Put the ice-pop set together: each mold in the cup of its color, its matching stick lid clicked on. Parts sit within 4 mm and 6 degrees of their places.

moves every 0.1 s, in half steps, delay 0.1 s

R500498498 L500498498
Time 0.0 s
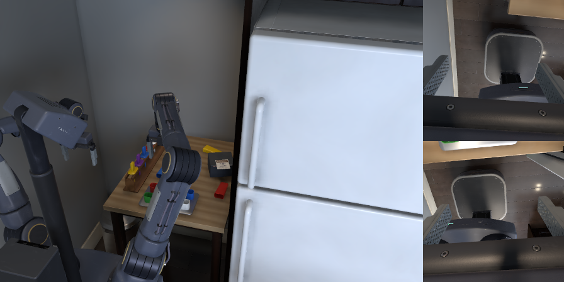C532 R467701527500600500597500478110e487651452 L381717543500600500597500478110e338649478

B500501498
B500502493
B499504486
B499507479
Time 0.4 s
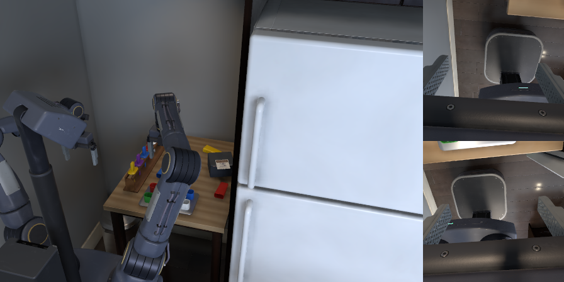C532 R469700526500600500597500476110e487651451 L382717543500600500597500476110e338649479

B499509472
B499511466
B499513458
B498516452
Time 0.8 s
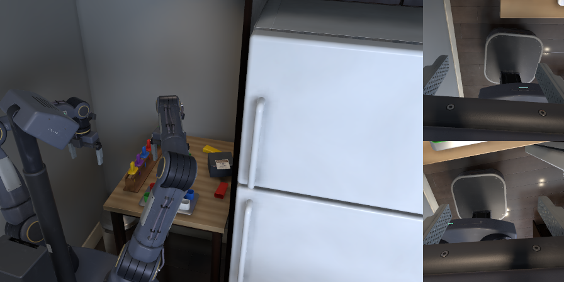C532 R472700521500600500595500468110e485651446 L387717545500600500595500468110e338649484

L498500498 B498517447
B498519441
B499520437
B499523430
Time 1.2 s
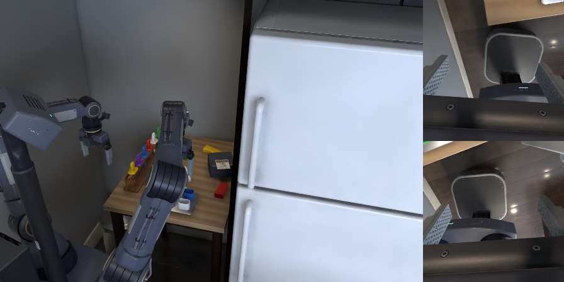C532 R479700509500600500587500451110e476651431 L400717548500600500587500451110e340649498

B498523428
B498525423
B498526419
B498527417
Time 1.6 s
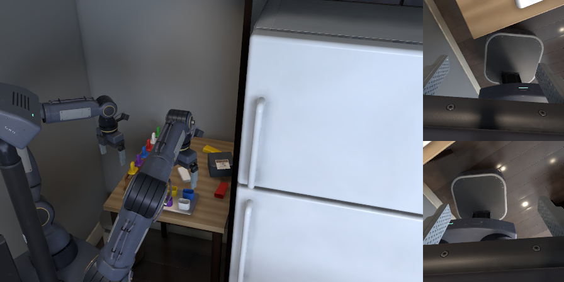C532 R483700495500600500576500435110e467651421 L413717549500600500576500435110e344649509

R498500500 B498527416
B499528413
B499527415
B498528412
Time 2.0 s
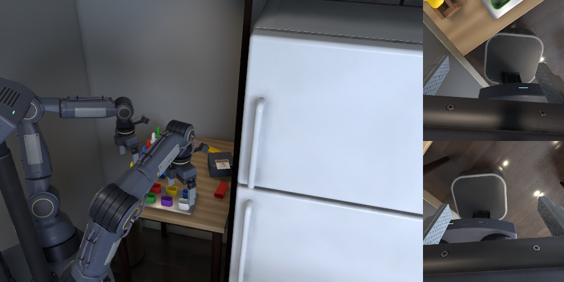C532 R484701477500600500558500418110e451651409 L430717547500600500558500418110e353649525

B498528413
B498528413
B499527417
B499527416
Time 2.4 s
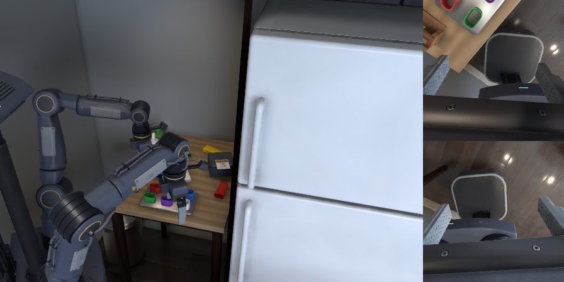C532 R481701459500600500536500407110e432651401 L446717539500600500535500406110e366649538

B498526419
B498524424
B498523428
B499522432
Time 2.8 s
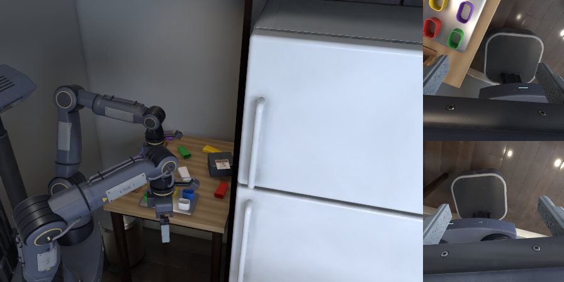C532 R473700441500600500510500401110e408651398 L460717528500600500510500401110e385649548

B498521435
B498519441
B498517447
B499515453
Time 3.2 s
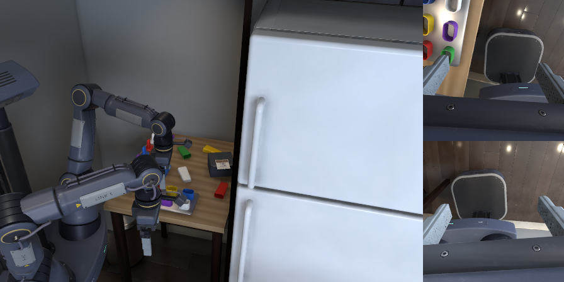C532 R466701432500600500494500400110e396651399 L467717520500600500494500400110e394649551

B499513459
B499511465
B499509471
B499507478
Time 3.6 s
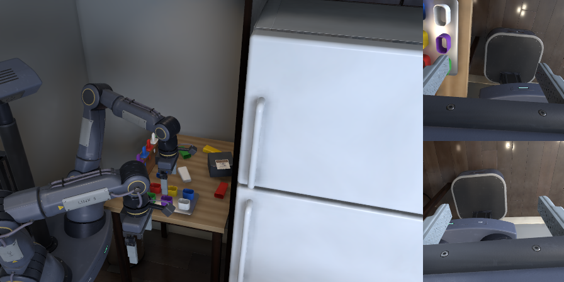C532 R460701425500600500482500402110e387651402 L471717513500600500482500402110e403649552

B499505486
B500503492
hold
hold
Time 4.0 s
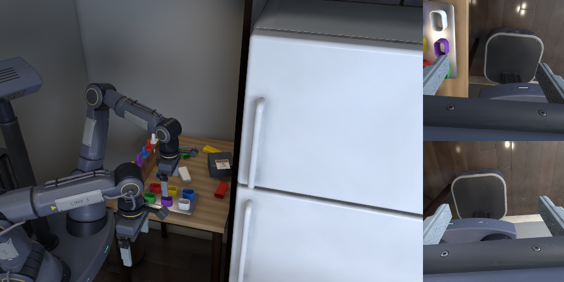C532 R458701424500600500479500402110e383651403 L472717510500600500479500402110e407649553

hold
hold
L511514519502514504460
L526530539504532510460
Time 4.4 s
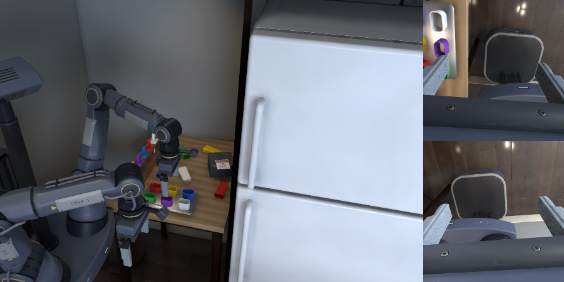C532 R458701423500600500479500402110e383651403 L473717511500600500478500403110e407649553

L541544558505544516460
L547550566509552518500
L551554572511556517467
L553554573513558517500
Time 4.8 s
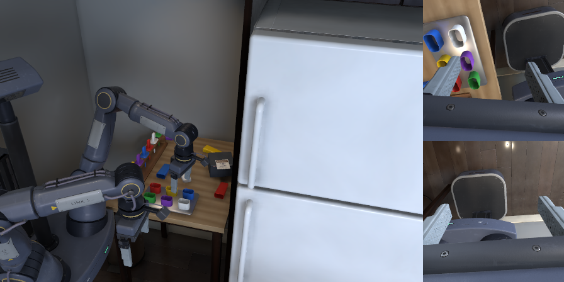C532 R458701423500600500479500402110e383651403 L483728525488599508443500418070e420652550

L555554575515558515500
L553552573515556513500
L553552575518556511500
L557554575520558509500
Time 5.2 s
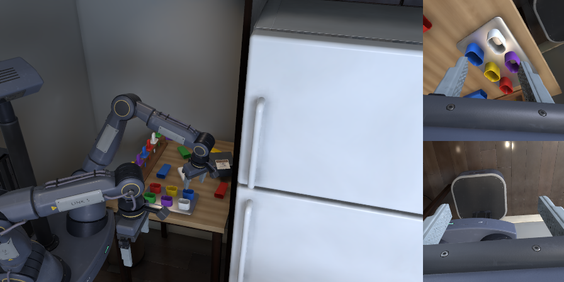C532 R458701424500600500479500402110e383651403 L493739538484596523417499444063e430657548

L561556575520558507500
L561556573520558505500
L561556575522558501500
L561556573522556499500
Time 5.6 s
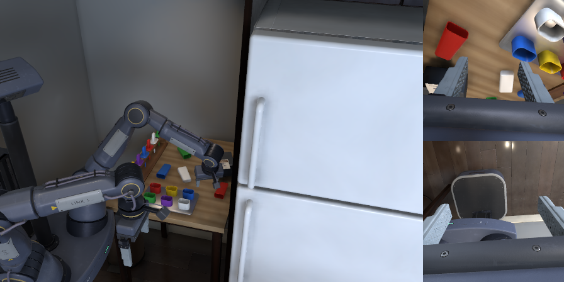C532 R458701424500600500479500402110e383651403 L508753557494590544401500488063e442665548

L561558569520556497500
L559560565520554497500
L546552550516542497500
L533542532510530496500
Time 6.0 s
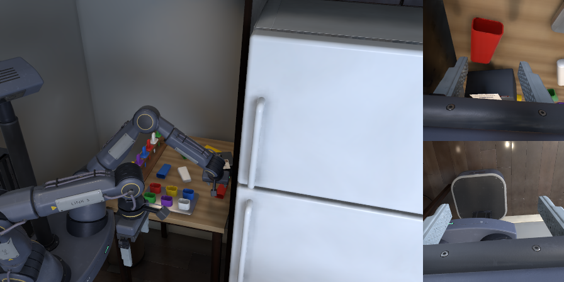C532 R458701424500600500479500402110e383651403 L520765570513583555403499524063e449672549

L517524517504516496500
hold
hold
L498496498500500498500
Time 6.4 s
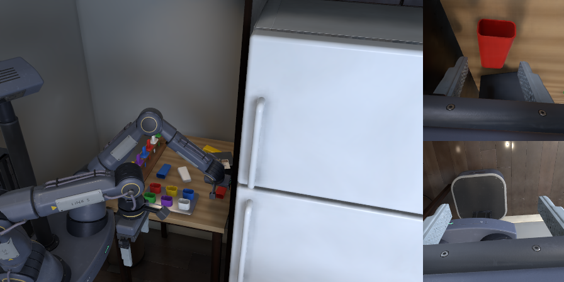C532 R458701424500600500479500402110e383651403 L522768572518582555405500531063e450673550

hold
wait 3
L496498500
hold
hold
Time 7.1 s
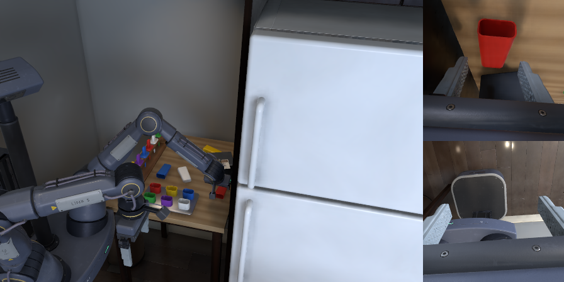C532 R458701424500600500479500402110e383651403 L522768572518582555405500531063e449673550

hold
L498512500
L500526500
L500532500
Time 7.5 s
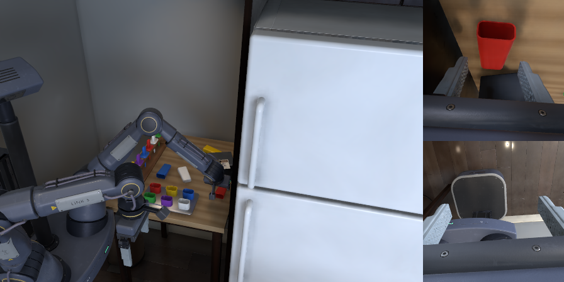C532 R458701424500600500479500402110e383651403 L522771572518582555405500531063e451674549

L500530500
L498530500
L498526500500500500478
L498518500
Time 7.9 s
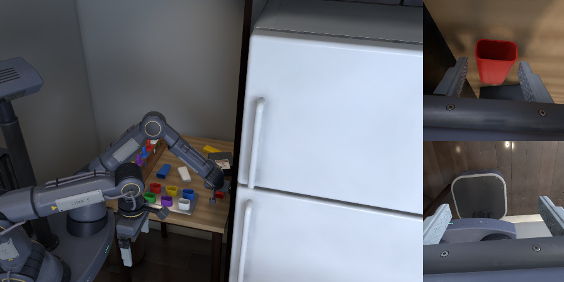C532 R458701424500600500479500402110e383651403 L522778572518582555405500531063e454677549

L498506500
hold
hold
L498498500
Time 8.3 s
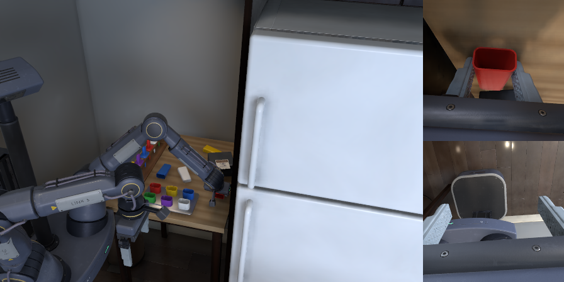C532 R458701424500600500479500402110e383651403 L522779572518582555405500531045e454678549

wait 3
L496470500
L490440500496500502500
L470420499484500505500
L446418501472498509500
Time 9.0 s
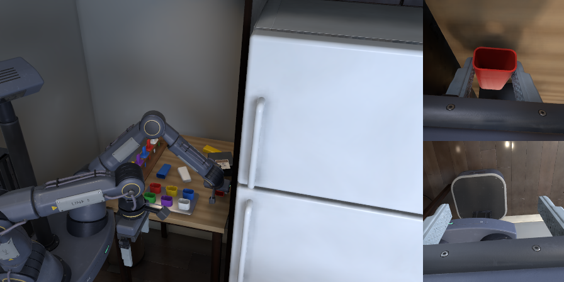C532 R458701424500600500479500402110e383651403 L522773572518582554405500531045e451674550

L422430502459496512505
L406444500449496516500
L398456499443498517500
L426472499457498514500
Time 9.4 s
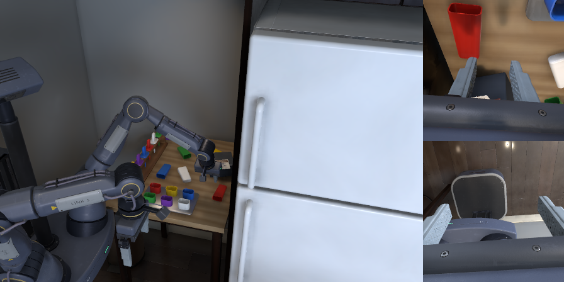C532 R458701424500600500479500402110e383651403 L507758572510595531404501529041e433663560

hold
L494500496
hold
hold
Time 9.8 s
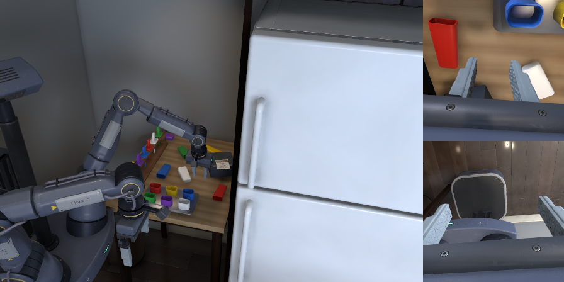C532 R458701424500600500479500402110e383651403 L498755572504599512404500528040e426661564

hold
L516506497512500497522
L538514492524502493500
L557522487537502490500
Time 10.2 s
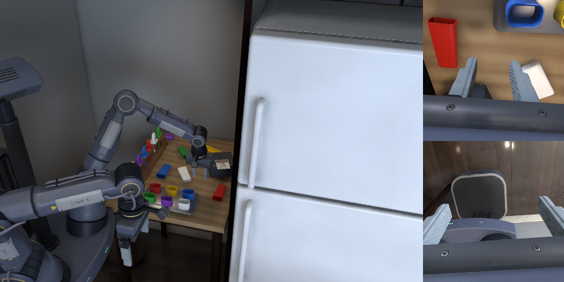C532 R458700424500600500479500402110e383651403 L500756572505598518404500528040e429662562

L565526487543502486500
L569532485545502486500
L565534485541502486500
L549536488533502490500
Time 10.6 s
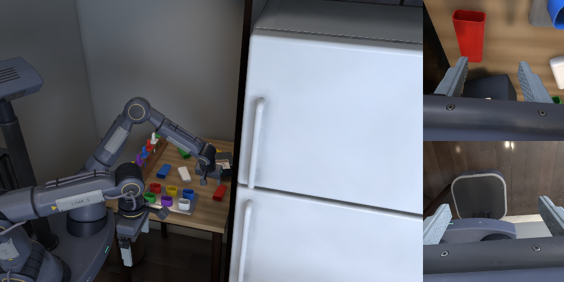C532 R458701424500600500479500402110e383651403 L514763569513588546404499529062e444668552

L528532493520502493500
L510520498510500496500
hold
hold
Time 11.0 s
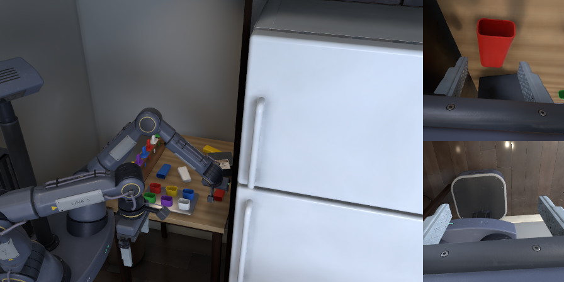C532 R458701424500600500479500402110e383651403 L520768568517581556405499530062e449672547

L498498500
L498502500
L498518500498500500500
L498536502498502502500
